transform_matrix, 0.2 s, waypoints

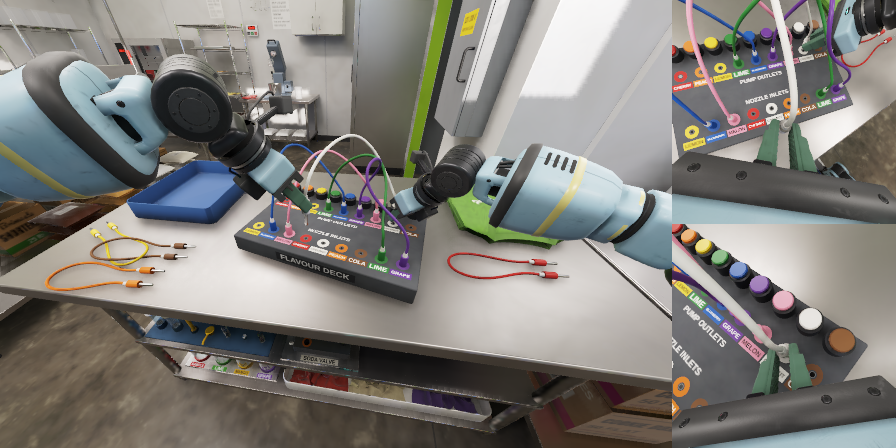R 687 -155 952, 52 27 -81, 47 -88 1, 14. L 557 63 1070, 35 -43 -83, -78 -62 -1, 14. Base. Head 0 37. Camera 213 0 1282, 80 0 -60, 0 -100 0
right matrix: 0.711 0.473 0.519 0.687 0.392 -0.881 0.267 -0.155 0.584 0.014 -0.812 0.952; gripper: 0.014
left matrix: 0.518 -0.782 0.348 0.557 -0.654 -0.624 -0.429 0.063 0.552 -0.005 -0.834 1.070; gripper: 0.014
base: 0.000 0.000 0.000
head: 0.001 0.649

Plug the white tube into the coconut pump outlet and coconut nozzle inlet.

right matrix: 0.724 0.480 0.495 0.686 0.401 -0.877 0.264 -0.155 0.561 0.007 -0.828 0.916; gripper: 0.000
left matrix: 0.523 -0.783 0.338 0.559 -0.651 -0.623 -0.434 0.063 0.550 0.007 -0.835 1.070; gripper: 0.001
head: -0.002 0.649
